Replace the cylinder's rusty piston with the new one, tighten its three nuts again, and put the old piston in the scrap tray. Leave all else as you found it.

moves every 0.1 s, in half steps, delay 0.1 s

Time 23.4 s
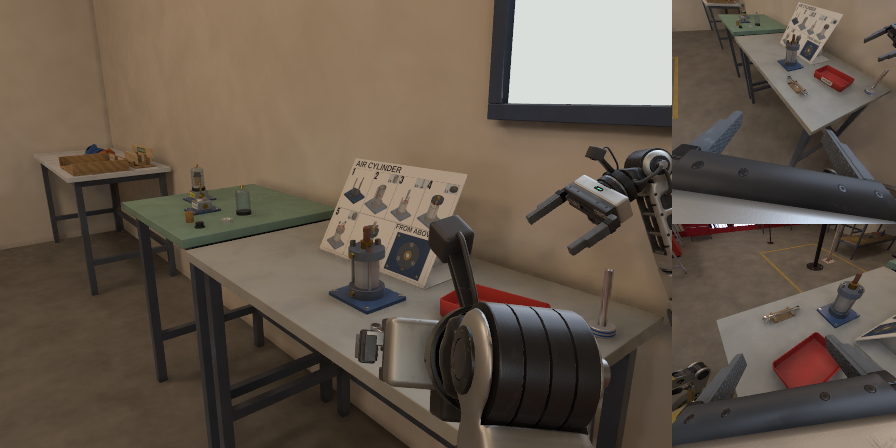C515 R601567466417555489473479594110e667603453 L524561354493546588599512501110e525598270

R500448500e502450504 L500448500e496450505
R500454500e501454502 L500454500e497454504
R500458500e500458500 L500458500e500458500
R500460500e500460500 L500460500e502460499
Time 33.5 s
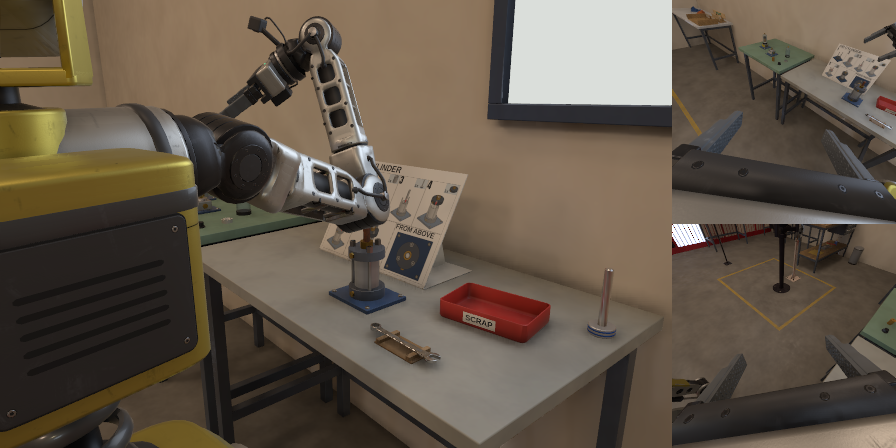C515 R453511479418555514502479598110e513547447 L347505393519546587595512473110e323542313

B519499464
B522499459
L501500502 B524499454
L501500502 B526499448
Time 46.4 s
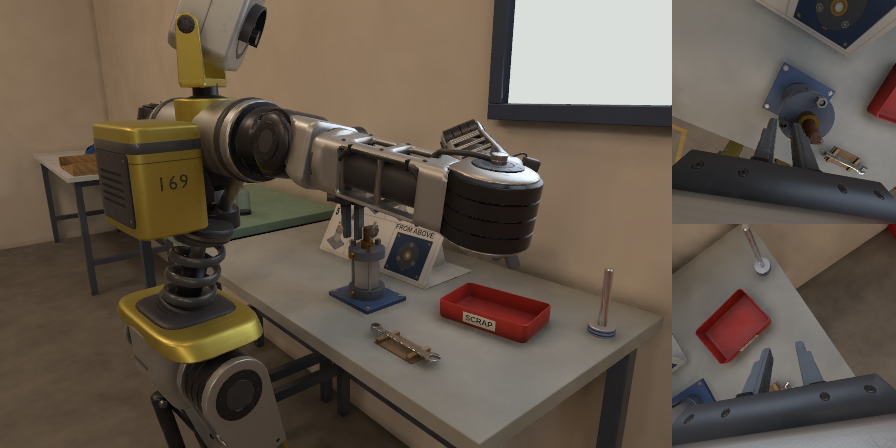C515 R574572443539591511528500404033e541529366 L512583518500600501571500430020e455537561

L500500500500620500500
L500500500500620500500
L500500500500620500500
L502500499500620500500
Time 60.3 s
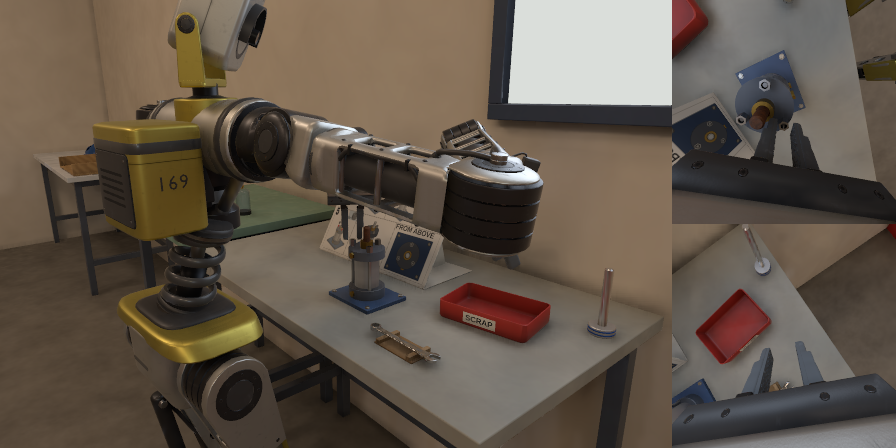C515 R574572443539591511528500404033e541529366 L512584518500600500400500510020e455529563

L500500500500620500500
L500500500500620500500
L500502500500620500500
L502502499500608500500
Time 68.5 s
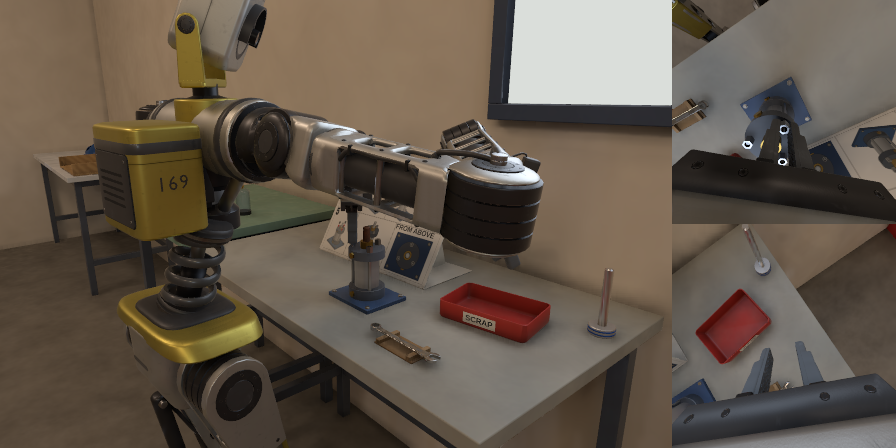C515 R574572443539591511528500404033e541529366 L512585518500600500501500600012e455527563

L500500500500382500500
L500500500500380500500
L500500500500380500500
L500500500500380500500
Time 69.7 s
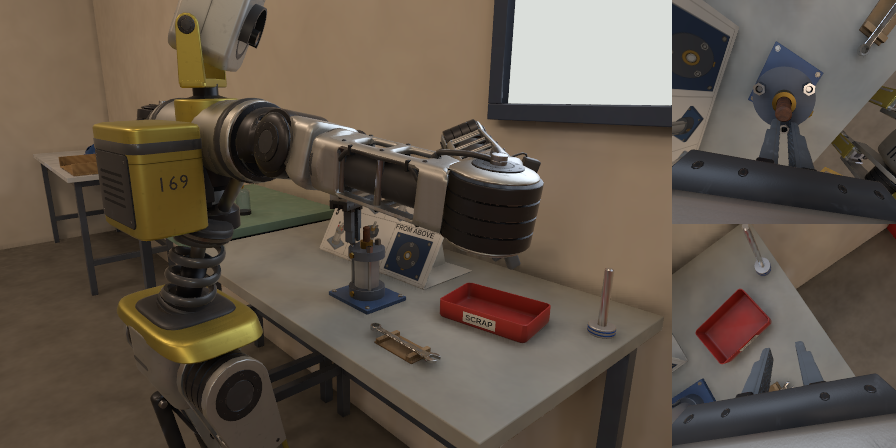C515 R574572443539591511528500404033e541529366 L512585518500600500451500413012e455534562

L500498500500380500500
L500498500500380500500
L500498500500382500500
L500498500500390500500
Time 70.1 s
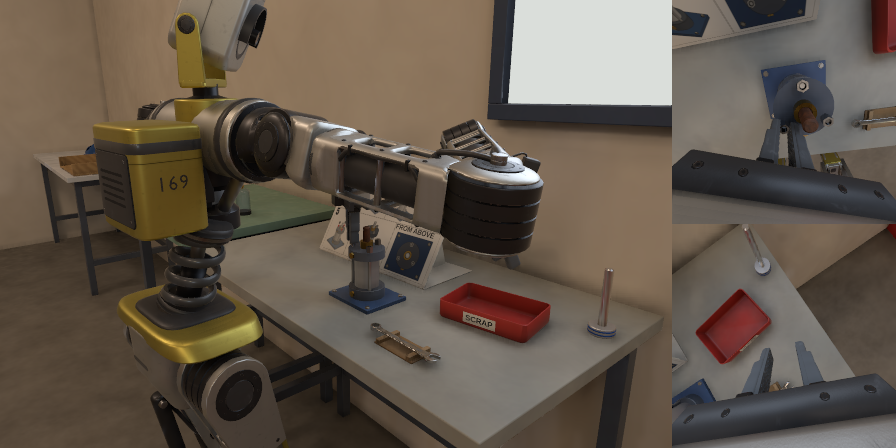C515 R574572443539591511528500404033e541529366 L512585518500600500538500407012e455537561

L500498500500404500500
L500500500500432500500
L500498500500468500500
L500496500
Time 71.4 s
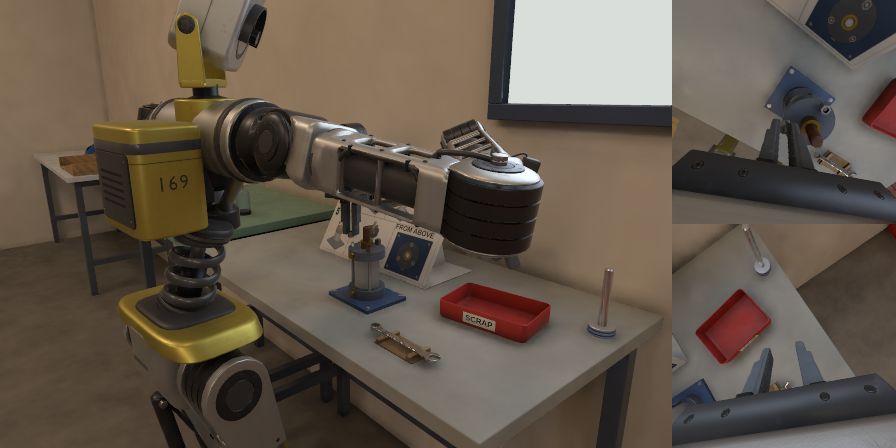C515 R574572443539591511528500404033e541529366 L511581521500600500583500444013e453537562

L465536554500586500500
L463560554500594500500
L463578549500596500500
L463588542500596500500
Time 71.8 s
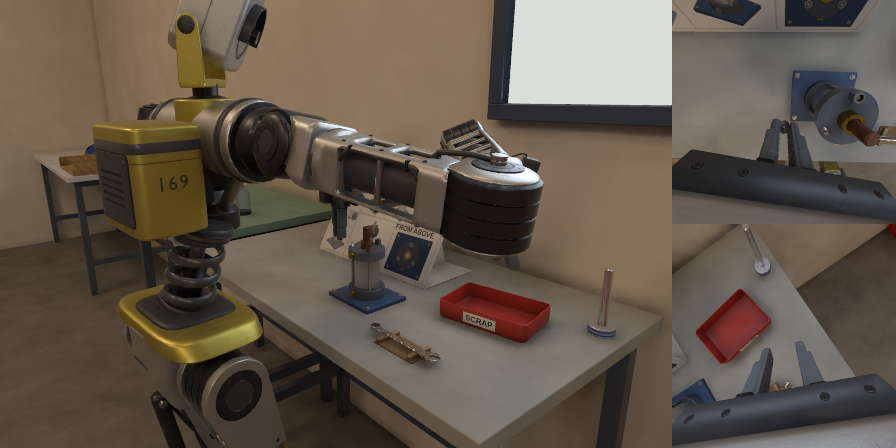C515 R574572443539591511528500404033e541529366 L504588532500600500535500406012e441538568

L467588536500590500500
L469580532500582500500
L477568526500564500500
L484556517500544500500
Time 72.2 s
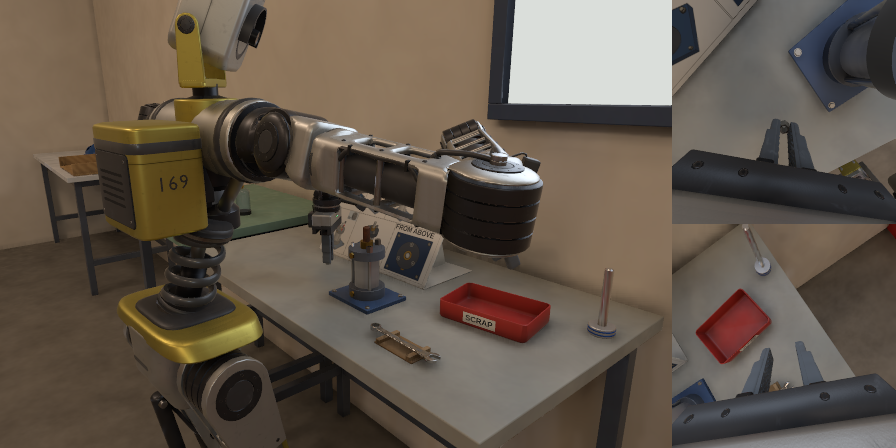C515 R574572443539591511528500404033e541529366 L496607540500600500469500405012e431542570

L491542509502524499500
L496528505502510499500
L498516501
L502510499
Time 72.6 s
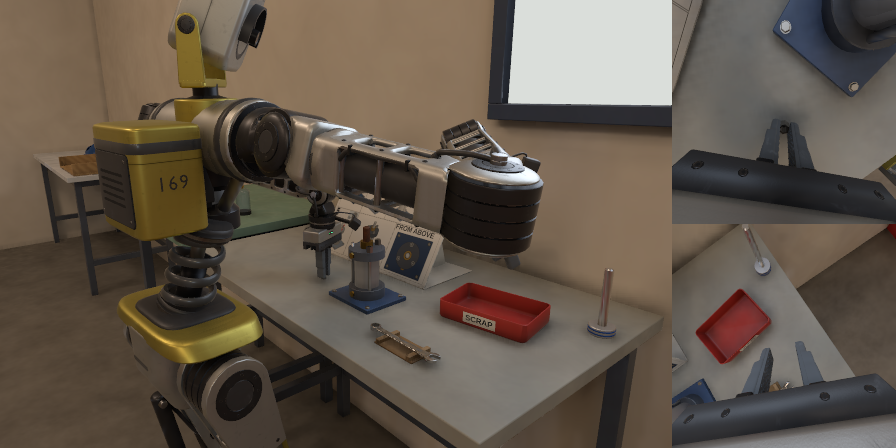C515 R574572443539591511528500404033e541529366 L494616543500600500450500414012e429545569

hold
hold
hold
L500500500
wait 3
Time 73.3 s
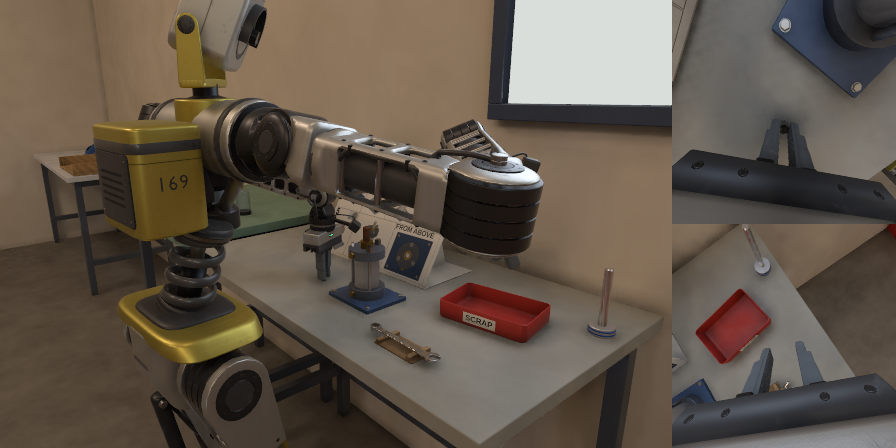C515 R574572443539591511528500404033e541529366 L494617543500600501449500414012e429545569

L500500500500500500510
L500500500500500500508
hold
hold
L500498500
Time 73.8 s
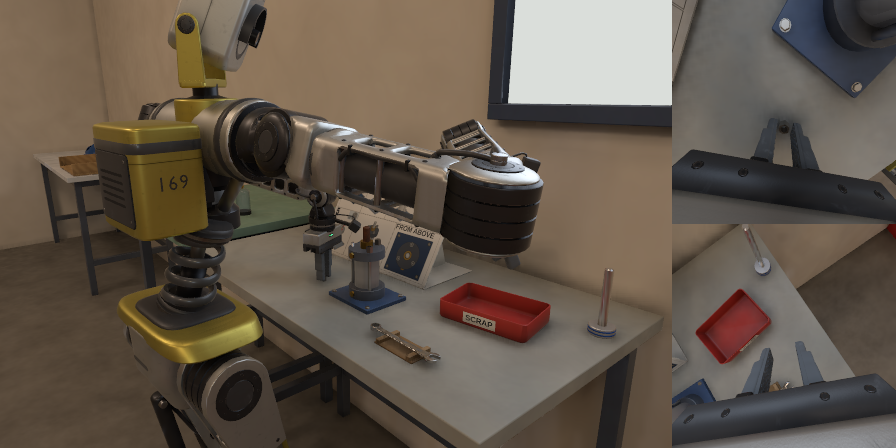C515 R574572443539591511528500404033e541529366 L494617543500600501449500414020e429545569

L500492500
L502480499500502500500
L504464495498510501500
L508446489500524500500
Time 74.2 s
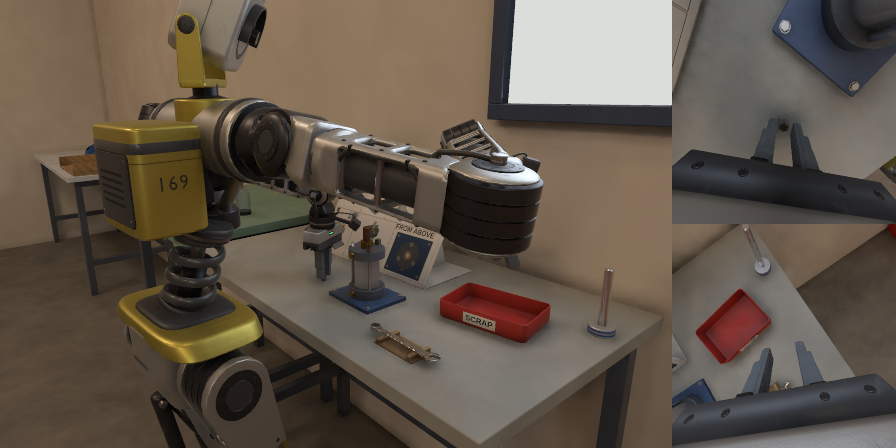C515 R574572443539591511528500404033e541529366 L494615543500600500449500414020e429544569

L516428483500542500500
L525414474500560500500
L531408468500576500500
L533408464500584500500
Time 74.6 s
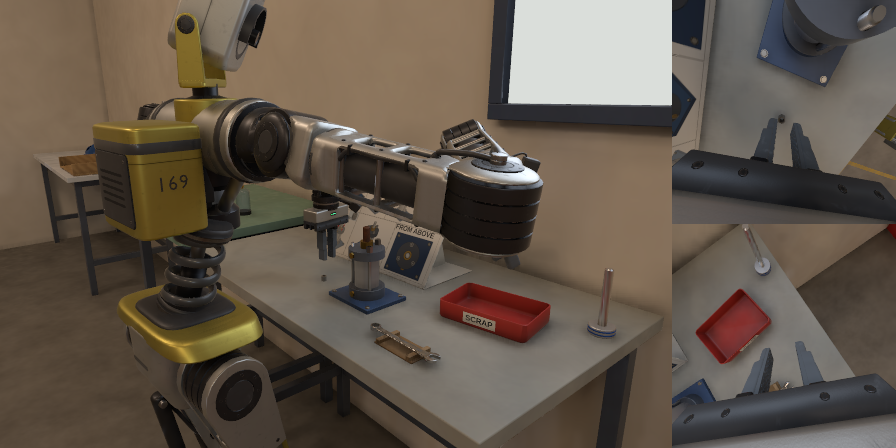C515 R574572443539591511528500404033e541529366 L497600539500600500426500433020e433538571

L535408464501586502500
L541418462501588502500
L554434460498588501500
L564454459498586501500
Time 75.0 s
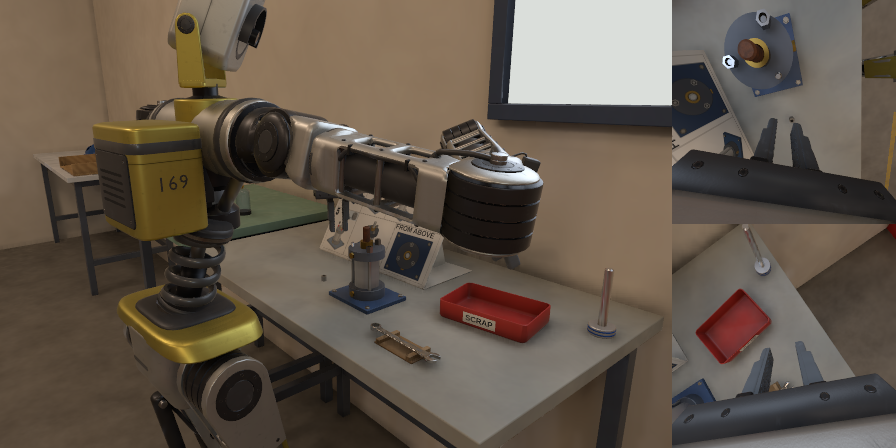C515 R574572443539591511528500404033e541529366 L505581531500600501400500491020e444528569

L573478459500586500500
L574500464500582500500
L561518470500574500500
L543532479499562498500
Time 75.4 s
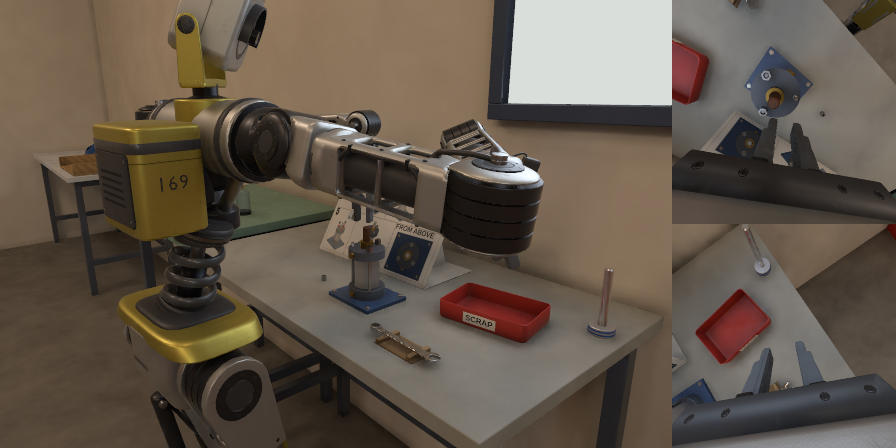C515 R574572443539591511528500404033e541529366 L520575523500600500415500552020e459524560

L522540491499544498500
L510540497502528499500
L502532499502514499500
L500522500500506500500
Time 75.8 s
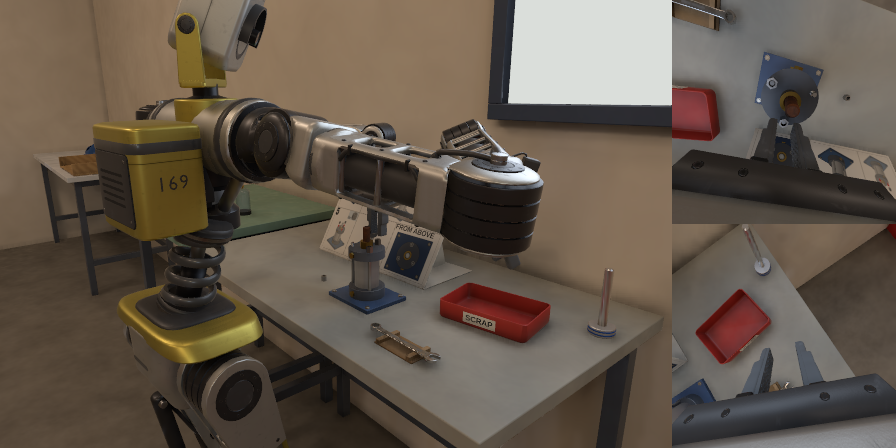C515 R574572443539591511528500404033e541529366 L526583520500600500438500579020e464527556

L500514500
L500508500
hold
hold
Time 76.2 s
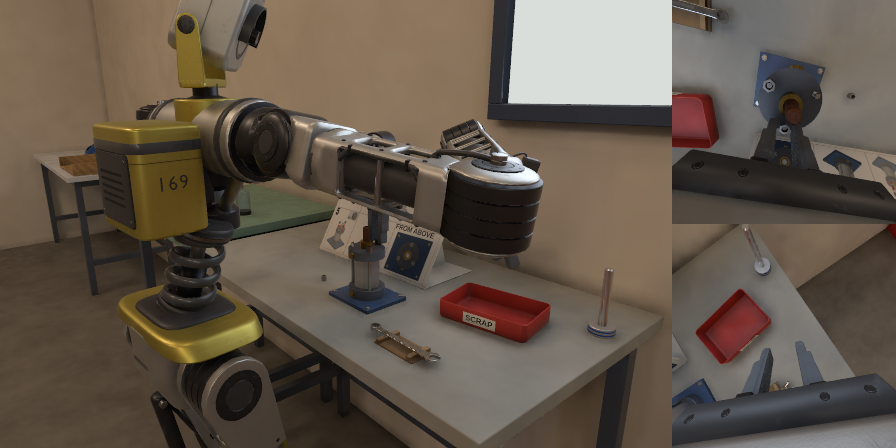C515 R574572443539591511528500404033e541529366 L527586520499600500440500580020e464529556

L500500500499500498480
hold
hold
hold
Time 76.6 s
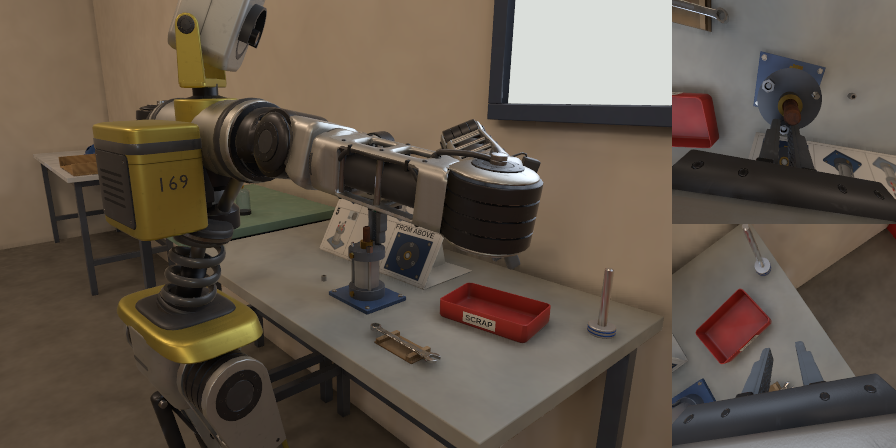C515 R574572443539591511528500404033e541529366 L526586520500600500440500580012e464529556

L502500499500496500500
L502500499500460500500
L503500501500412500500
L503500501500388500500
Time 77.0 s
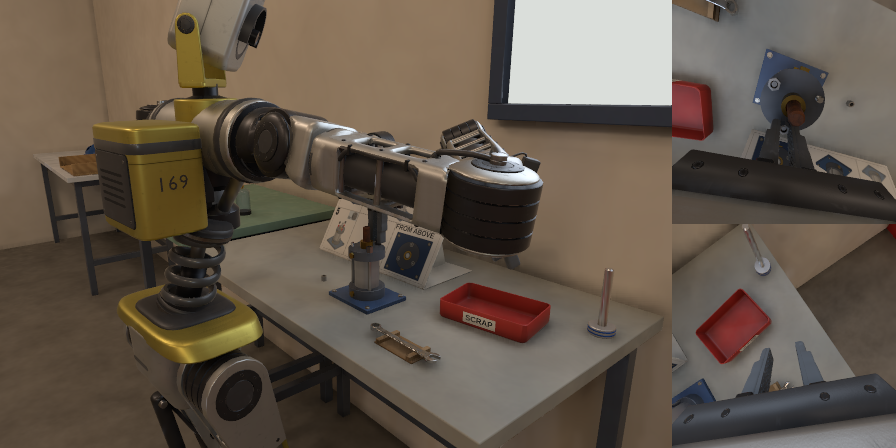C515 R574572443539591511528500404033e541529366 L526586520500600500425500566012e464529556

L501498502500382500500
L501498502500380500500
L501498502500380500500
L501498502500382500500
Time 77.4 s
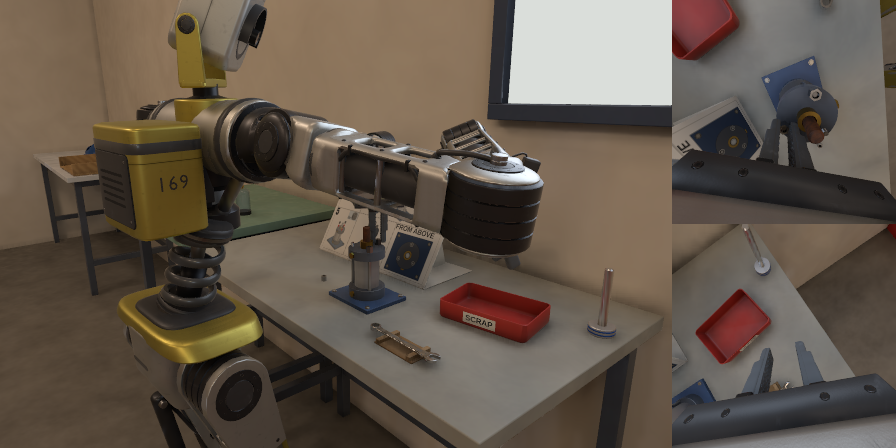C515 R574572443539591511528500404033e541529366 L527586520500600500401500484012e464531556

L500498500500382500500
L500498500502380499500
L500498500500380500500
L498498501500382500500
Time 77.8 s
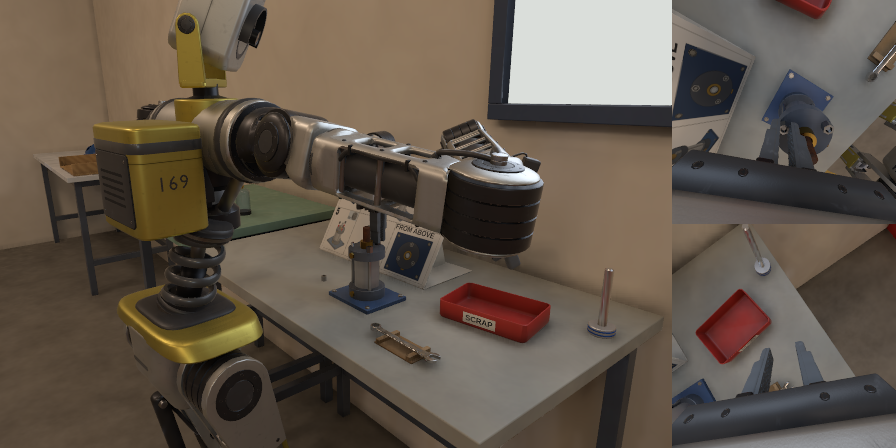C515 R574572443539591511528500404033e541529366 L527586520500600500451500413012e464533555

L498498501500382500500
L498498501501382502500
L499498498501382502500
L499498498500380500500
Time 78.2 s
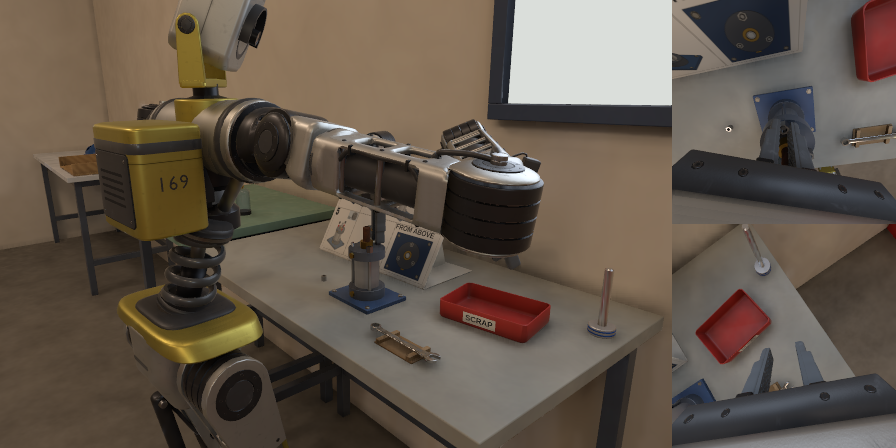C515 R574572443539591511528500404033e541529366 L527586520500600500525500403012e464535555

L499498498500380500500
L499498498500382500500
L499498498500382500500
L499498498500382500500e500524491
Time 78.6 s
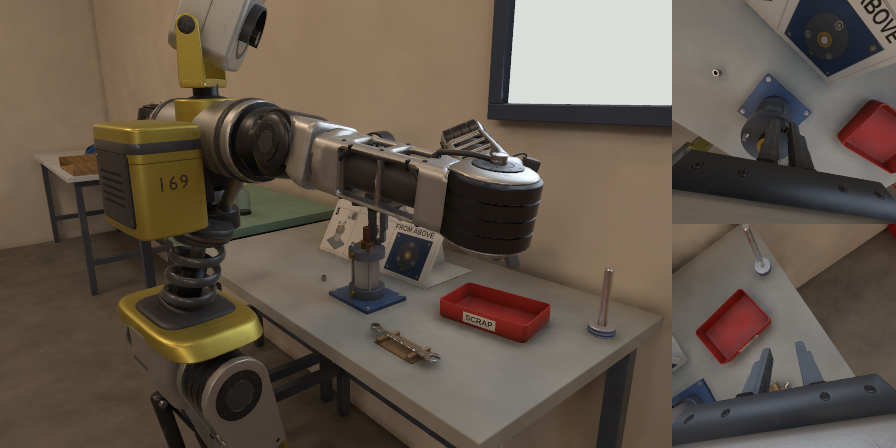C515 R574572443539591511528500404033e541529366 L527586520500600500595500469012e463538554

L499498498500382500500
L501498497500398500500
L501498497500420500510
L501500497499452498505
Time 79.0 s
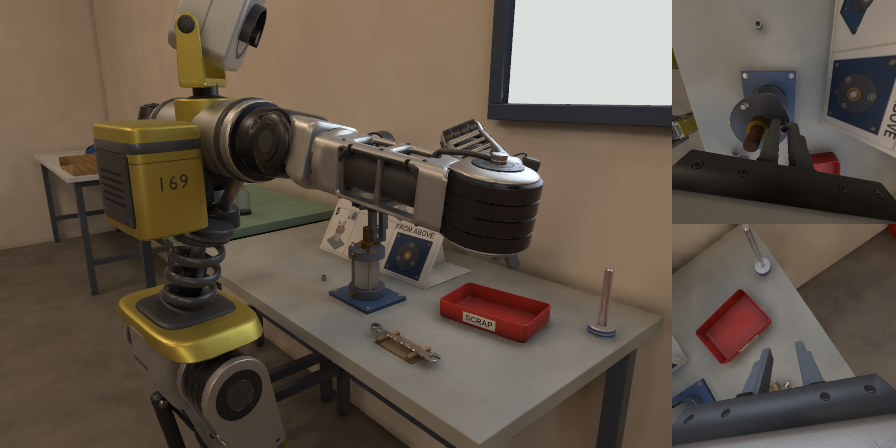C515 R574572443539591511528500404033e541529366 L526586520500600500591500541012e463542553

L499500498
L499494498498504501500
L498488501501516502500
L500488500500552500500
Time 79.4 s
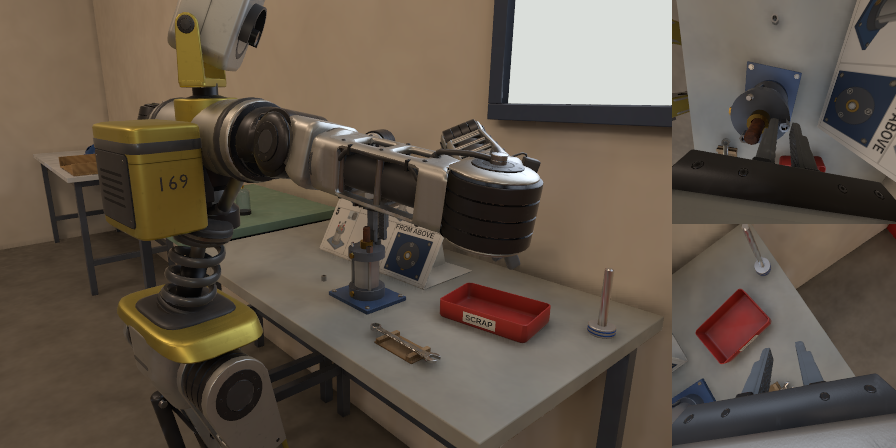C515 R574572443539591511528500404033e541529366 L527585520500600500583500556017e463543552

L500492500500594500500
L501494502500614500500
L500498500500618500500
L500500500500620500500
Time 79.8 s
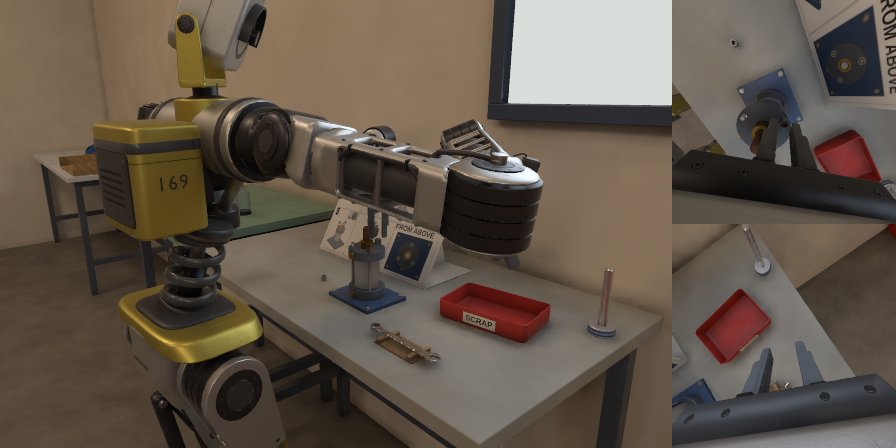C515 R574572443539591511528500404033e541529366 L527583520500600500600500491017e464539553

L500500500500620500504
L501500502500620500500
L500500500500620500500
L500500500500620500500
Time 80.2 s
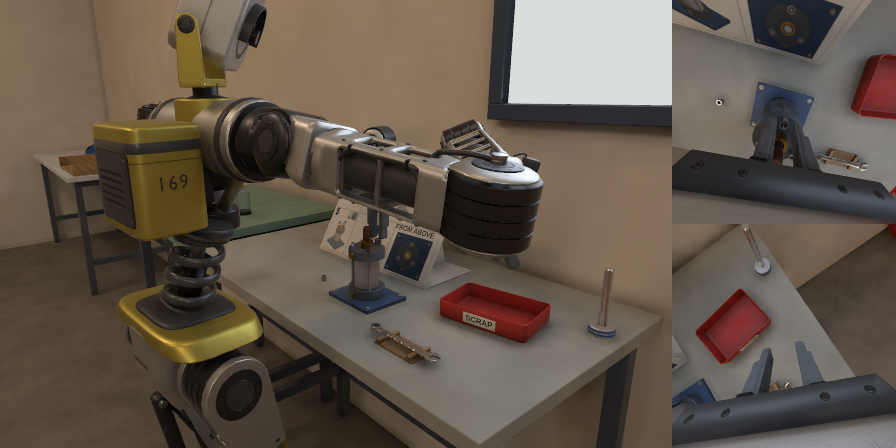C515 R574572443539591511528500404033e541529366 L527583520500600500564500423021e464535555

L500500500500620500500
L500500500500620500500
L500500500500620500500
L500500500498620501500
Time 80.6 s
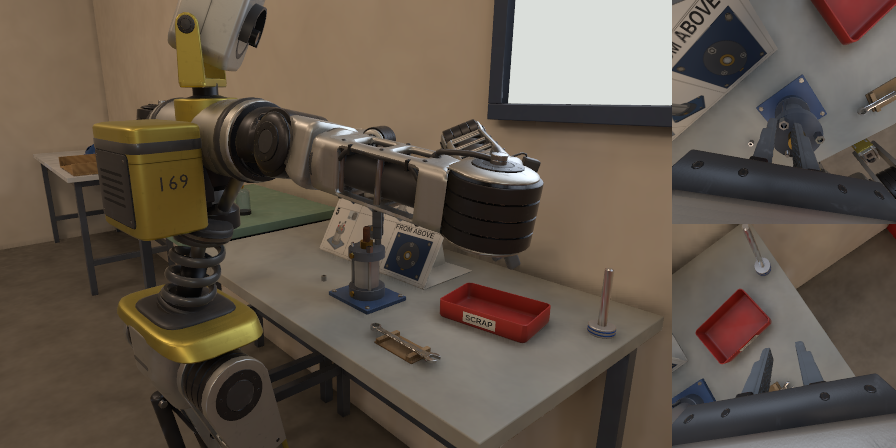C515 R574572443539591511528500404033e541529366 L527583520500600500469501405021e464532555

L500500500500620500500
L500500500500620500500
L500498500500620500500
L500500500500618500500
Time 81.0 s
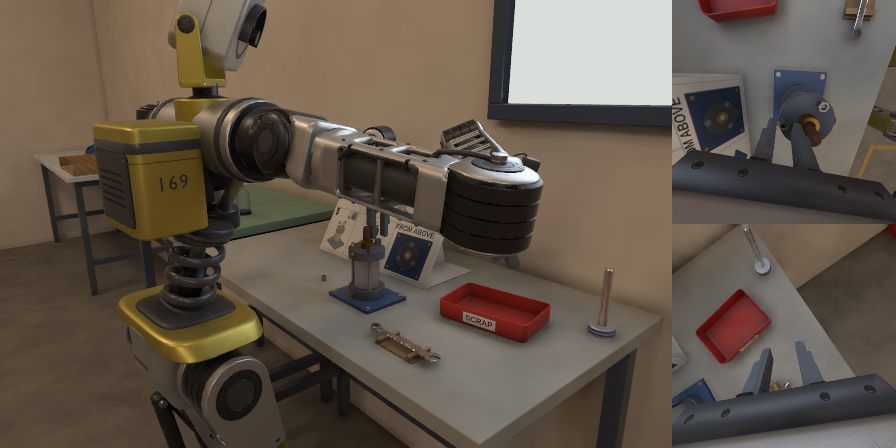C515 R574572443539591511528500404033e541529366 L527583520500600500406500465021e464530556

L498502501500618500500
L500500500500620500500
L500498500500620500500
L500500500500620500500
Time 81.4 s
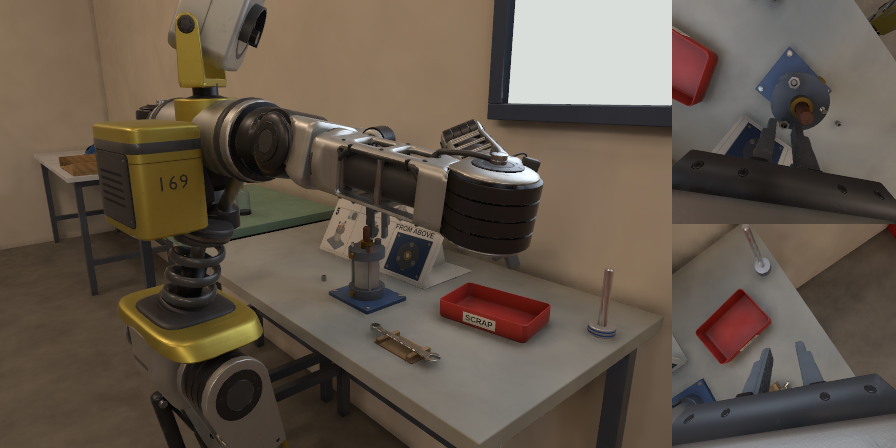C515 R574572443539591511528500404033e541529366 L527583520500600500414500551021e464528556

L500502500500618500500
L500504500500600500500
L500508500500576500500
L500512500500544500500
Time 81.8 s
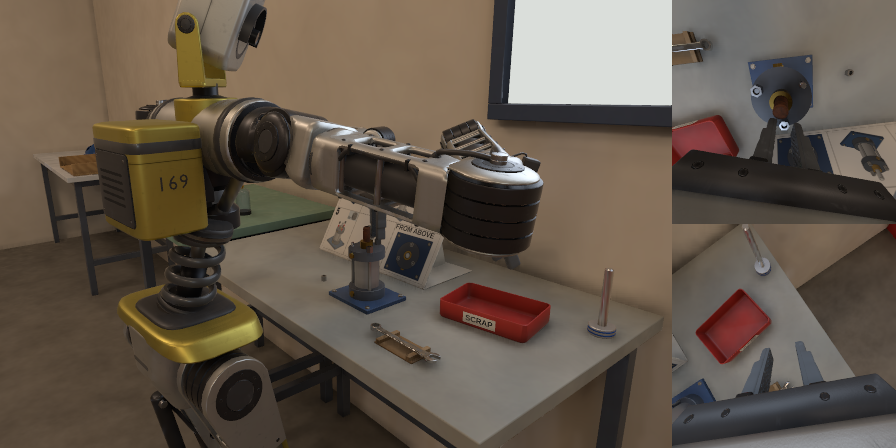C515 R574572443539591511528500404033e541529366 L527584520500600500469500595021e464527556

L500512500501518502500
L500508500
hold
hold
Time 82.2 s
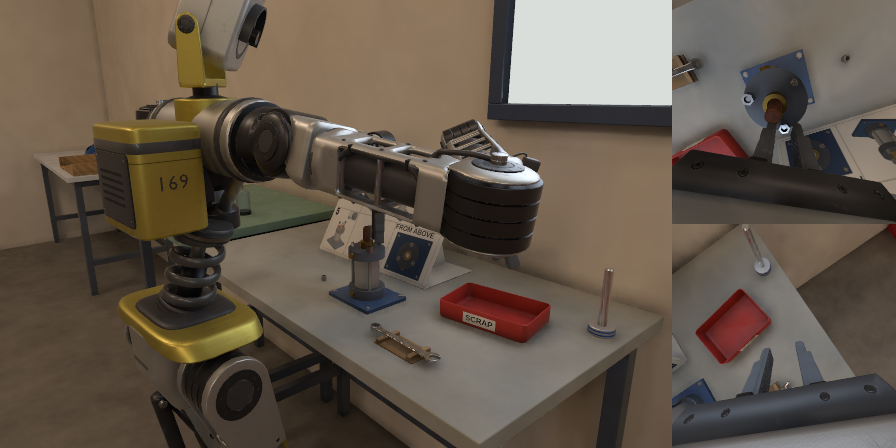C515 R574572443539591511528500404033e541529366 L527586520500600500490500599021e464527556

L500500500499498498479
hold
L500500500500500500500
hold
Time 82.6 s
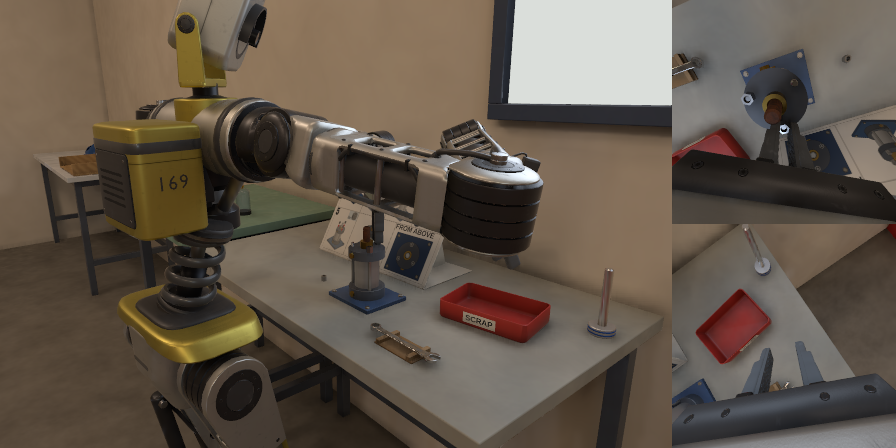C515 R574572443539591511528500404033e541529366 L527586520500600500489500599012e464528556

L500500500500496500500
L500500500500460500500
L502500499500412500500
L502500499500386500500
L500500500500382500500e499516498
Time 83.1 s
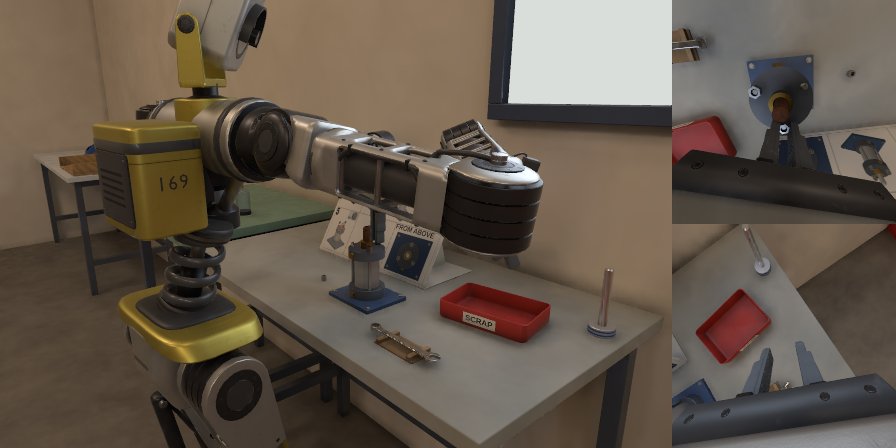C515 R574572443539591511528500404033e541529366 L527586520500600500458500591012e464528556

L500500500500382500500
L500500500500380500500
L500500500500380500500
L500500500500380500500
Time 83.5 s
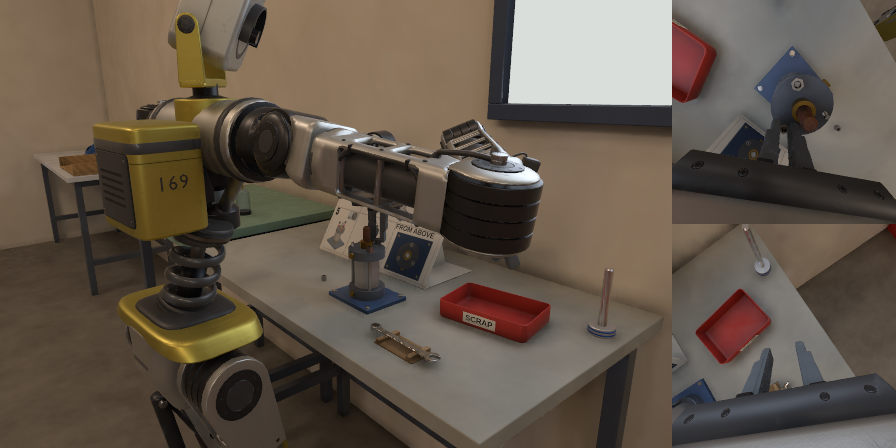C515 R574572443539591511528500404033e541529366 L527586520500600500403500525012e464531556

L500500500500380500500
L500500500500380500500
L500500500500380500500
L500500500502380499500
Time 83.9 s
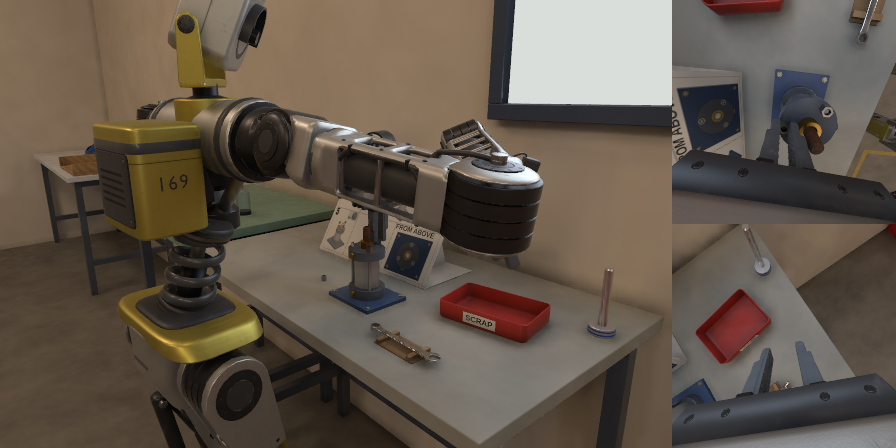C515 R574572443539591511528500404033e541529366 L527586520500600500420500440012e464533555

L500500500502380499500
L500500500500380500500
L500500500500380500500
L500500500500380500500
